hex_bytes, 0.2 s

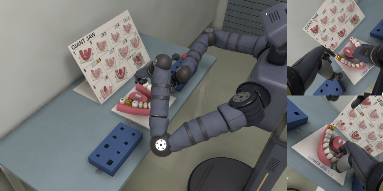R 87 949 997, 0 100 0, -92 0 40, 16, tips 15 25 124, 15 68 126, 7 44 69, -10 41 61, -22 40 55. L 19 802 935, 0 100 0, 67 0 -75, 44, tips 15 -6 124, 15 -87 126, 7 -43 74, -10 -40 66, -21 -40 59. Base. Camera 1020, 0 68 74, 100 -1 0

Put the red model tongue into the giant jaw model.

7F2801724800800800D618008008008008008008008008008008008007FE7FC8198008008008008008008C0800800800800800800800800800800800800800800800800800800
